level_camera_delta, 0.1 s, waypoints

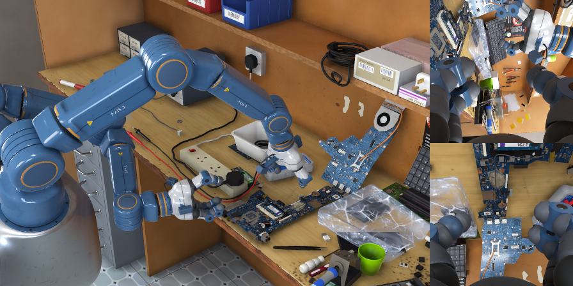R 177 864 1323, 25 93 28, -56 -9 82, 62, tips 0 -43 113, 15 42 115, -15 42 115. L -21 876 1253, 96 -1 30, 0 -100 -5, 51, tips 0 38 116, 15 -36 117, -15 -36 117. Camera 1800, -1 50 86, 100 2 0

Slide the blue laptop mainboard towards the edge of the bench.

R504534506497496496501t500500500i500500500m500500500 L508512490495498500501t500500500i500500500m500500500
